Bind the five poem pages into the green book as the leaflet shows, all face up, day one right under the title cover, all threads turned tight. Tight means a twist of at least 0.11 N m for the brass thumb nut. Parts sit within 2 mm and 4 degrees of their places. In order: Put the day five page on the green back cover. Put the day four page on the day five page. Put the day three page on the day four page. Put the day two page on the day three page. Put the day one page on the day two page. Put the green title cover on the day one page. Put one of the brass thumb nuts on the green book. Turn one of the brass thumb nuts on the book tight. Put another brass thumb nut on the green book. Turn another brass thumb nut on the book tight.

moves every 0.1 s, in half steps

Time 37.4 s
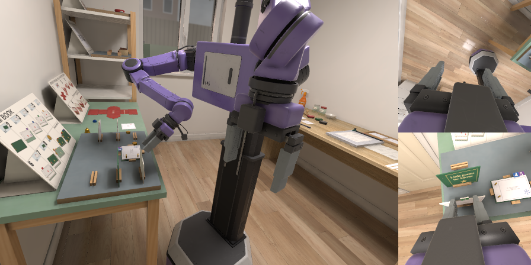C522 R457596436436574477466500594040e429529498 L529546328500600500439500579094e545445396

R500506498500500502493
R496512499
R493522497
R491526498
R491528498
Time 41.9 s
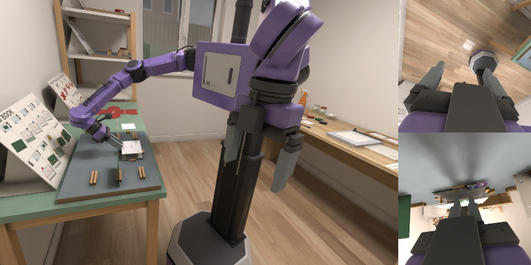C522 R420616473568569525466499594021e428531511 L529546328500600500439500579094e545445396

hold
R498502500
R498504500
R500508500500498498500
R500512500
R500514500
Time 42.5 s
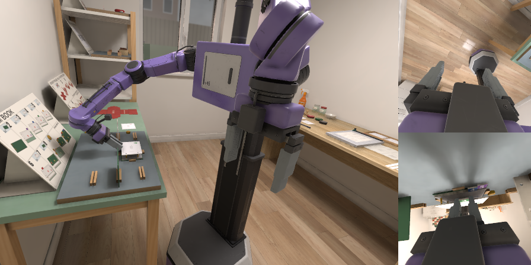C522 R419617473569568525465500594021e429532510 L529546328500600500439500579094e545445396

R500516500
R502516500
R500516500
R500512502
hold
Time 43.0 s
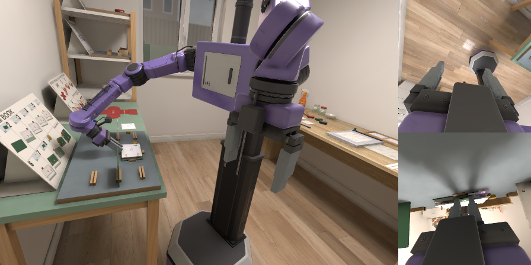C522 R419621473569568525465500594021e430534507 L529546328500600500439500579094e545445396

R500502500
hold
hold
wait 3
R500500500500500500510
R500500500500500500509
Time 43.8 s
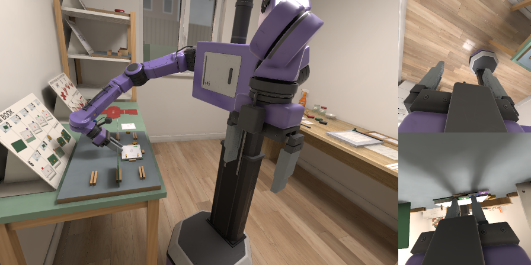C522 R419621473569568525466500594031e430534507 L529546328500600500439500579094e545445396

hold
R498490500499500504500
R493476497496500511510
R485454499492500520500
R479436498488500529500e485440581
